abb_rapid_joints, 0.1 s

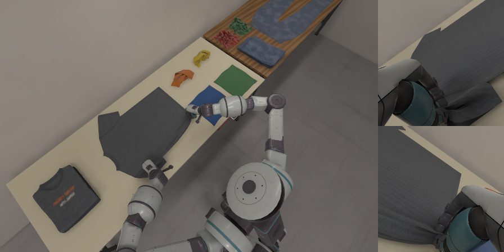R joints 128 64 -98 114 55 -61 61, 772 -285 831, 4 0 -100, 100 1 4, 1, tips 22 49 151, 29 71 153, 6 71 153. L joints -9 132 33 130 54 -50 94, 672 212 861, 3 1 -100, -100 -1 -3, 0, tips 22 -50 151, 30 -70 153, 6 -71 154. Torso joints 285. Base. Camera 310 271 2178, 28 -32 -90, -73 -69 2
T_ROB_R: MoveAbsJ [128.3,63.6,-98.4,114.3,54.6,-60.9,61.1], vmax, fine, tool0;
T_ROB_R: g_MoveTo 1.3;
T_ROB_R: Set_thumb [21.6,49.2,151.2];
T_ROB_R: Set_index [29.3,70.8,153.5];
T_ROB_R: Set_middle [5.8,71.0,153.1];
T_ROB_L: MoveAbsJ [-8.6,132.1,33.0,130.4,53.9,-50.2,94.1], vmax, fine, tool0;
T_ROB_L: g_MoveTo 0.0;
T_ROB_L: Set_thumb [22.4,-50.2,151.0];
T_ROB_L: Set_index [30.0,-70.1,153.2];
T_ROB_L: Set_middle [5.9,-70.9,153.6];
Set_torso [285.5];
Set_base [0.0,0.0,0.0];

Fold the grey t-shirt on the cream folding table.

T_ROB_R: MoveAbsJ [128.6,63.4,-98.0,114.0,55.2,-61.3,60.7], vmax, fine, tool0;
T_ROB_R: g_MoveTo 0.0;
T_ROB_R: Set_thumb [22.8,54.8,149.4];
T_ROB_R: Set_index [29.1,65.8,151.7];
T_ROB_R: Set_middle [6.0,70.6,153.3];
T_ROB_L: MoveAbsJ [-6.8,132.8,33.2,128.9,57.4,-49.3,91.5], vmax, fine, tool0;
T_ROB_L: Set_thumb [22.4,-55.2,150.0];
T_ROB_L: Set_index [29.8,-66.5,152.0];
T_ROB_L: Set_middle [5.9,-69.8,153.3];
Set_base [0.2,0.0,0.0];
